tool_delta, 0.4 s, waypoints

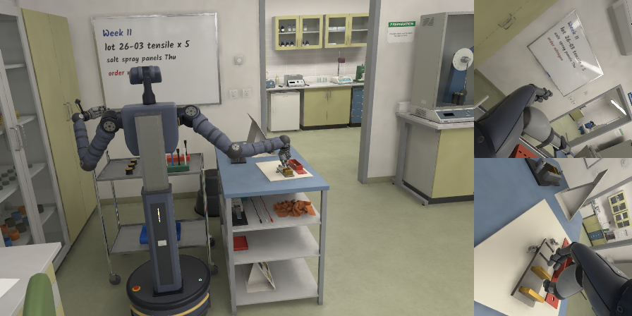R 282 744 2114, 33 94 7, -21 1 98, 28, tips 15 25 124, 24 68 126, 6 68 125, -10 41 66, -22 39 59. L -896 381 2373, 86 -8 50, 50 -4 -87, 96, tips 15 12 123, 21 -106 124, 4 -106 125, -13 -107 122, -28 -104 102. Base. Camera 1661, -1 31 95, 100 4 0

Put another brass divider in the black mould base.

R503501512502500501490t500504500i499493500m500495500l500500500 L500500500 B500500500
